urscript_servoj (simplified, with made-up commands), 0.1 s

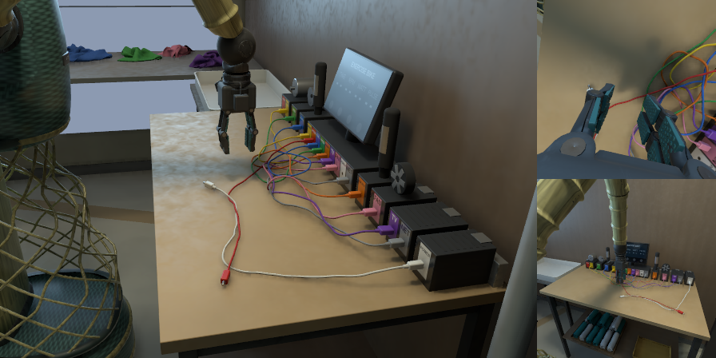R joints 143 20 5 118 -40 -31 -74, 646 -302 96, 0 0 -100, 98 18 0, 50. Torso joints 659. Base. Camera 564 -1401 523, 13 89 -43, 99 -13 2
servoj([2.4972, 0.3577, 0.0802, 2.0516, -0.6929, -0.5411, -1.2856])
rq_move(141)
set_torso([0.659])
set_base([0.000, 0.000, 0.0000])

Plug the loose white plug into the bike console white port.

servoj([2.5396, 0.4704, 0.0432, 2.1219, -0.8647, -0.5575, -1.5553])
rq_move(129)
set_base([0.000, 0.000, -0.0003])
